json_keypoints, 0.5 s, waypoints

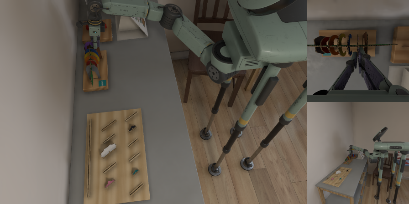R 808 -297 154, 20 1 -98, 0 -100 -1, 2. Base. Camera 596 688 1065, -4 -55 -84, -99 11 -2
{"arm": {"points": [784.8, -298.3, 271.3, 808.3, -286.1, 153.8, 808.3, -308.4, 153.6]}, "base": [0.0, 0.0, 0.000]}

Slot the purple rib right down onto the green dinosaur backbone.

{"arm": {"points": [784.8, -297.7, 254.6, 808.2, -286.9, 137.0, 808.3, -306.9, 136.9]}, "base": [-0.1, 0.0, 0.000]}
